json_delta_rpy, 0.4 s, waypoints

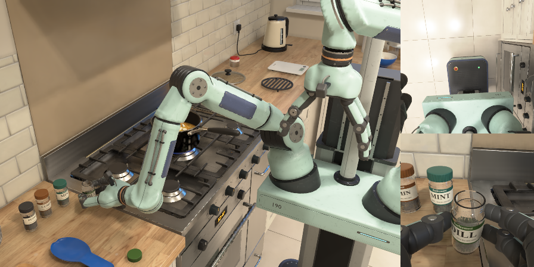R 477 -742 53, -9 -94 -34, -100 9 0, 35, tips 0 -29 176, 15 28 178, -15 29 178. L 450 -16 453, 0 0 -100, 0 -100 0, 152, tips 0 92 177, 15 -91 178, -15 -91 178. Camera 1282 135 911, -76 -43 -49, -49 87 0

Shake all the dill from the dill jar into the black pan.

{"right": {"position": {"x": -0.3, "y": 0.5, "z": 30.4}, "grip": 0.14, "thumb": {"thumb_x": 0.0, "thumb_y": 28.6, "thumb_z": -11.8}, "index": {"index_x": 0.0, "index_y": -21.8, "index_z": -7.7}, "middle": {"middle_x": 0.0, "middle_y": -22.9, "middle_z": -7.9}}, "left": {"position": {"x": -0.1, "y": 0.2, "z": 0.1}}}
